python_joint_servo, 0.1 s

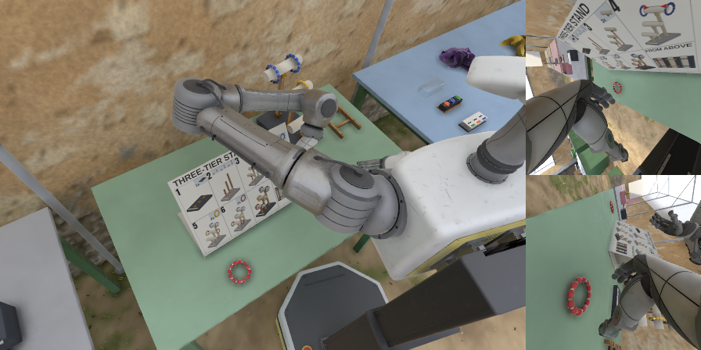R joints 10 63 -68 127 -12 -13 -5, 403 -139 72, 66 23 -72, -18 97 15, 91, tips 10 -2 133, 24 105 136, 6 105 135, -11 105 132. L joints 77 56 -90 123 -72 100 -35, 288 192 249, -70 -21 -68, -7 -93 36, 92, tips 10 3 134, 25 -105 136, 6 -105 135, -11 -105 132. Torso joints 837. Base. Camera -146 483 1038, 53 -18 -83, -27 -96 4
right.servo_j([0.169, 1.106, -1.195, 2.220, -0.208, -0.218, -0.085])
right.gripper.move(0.091)
right.move_thumb(0.010, -0.002, 0.133)
right.move_index(0.024, 0.105, 0.136)
right.move_middle(0.006, 0.105, 0.135)
right.move_ring(-0.011, 0.105, 0.132)
left.servo_j([1.346, 0.985, -1.570, 2.146, -1.258, 1.752, -0.607])
left.gripper.move(0.092)
left.move_thumb(0.010, 0.003, 0.134)
left.move_index(0.025, -0.105, 0.136)
left.move_middle(0.006, -0.105, 0.135)
left.move_ring(-0.011, -0.105, 0.132)
torso.move(0.837)
base.move(0.000, 0.000, 0.000)

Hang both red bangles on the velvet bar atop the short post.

right.servo_j([0.127, 1.079, -1.199, 2.185, -0.261, -0.229, -0.124])
left.servo_j([1.326, 0.956, -1.688, 2.193, -1.353, 1.750, -0.572])
left.move_thumb(0.009, 0.003, 0.134)
torso.move(0.839)
